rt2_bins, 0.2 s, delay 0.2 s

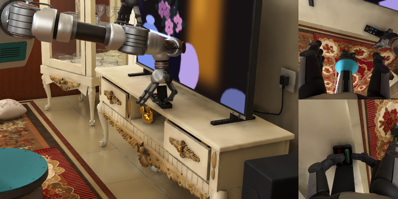R 659 -246 20, -5 -16 -99, -96 28 0, 14, tips 0 -17 129, 23 99 132, 0 15 130, -23 102 130. L 670 25 315, 0 0 -100, 0 -100 0, 126, tips 0 76 145, 23 -74 147, 0 -74 147, -23 -74 147. Base. Camera -529 -1873 654, 54 79 -29, 83 -56 2

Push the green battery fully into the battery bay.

0 127 128 137 129 128 142 156 128 120 131 128 129 127 128 137 131 128 129 127 128 128 128 128 128 128 0 128 128 128 128 128 128 128 128 128 128 128 128 128 128 128
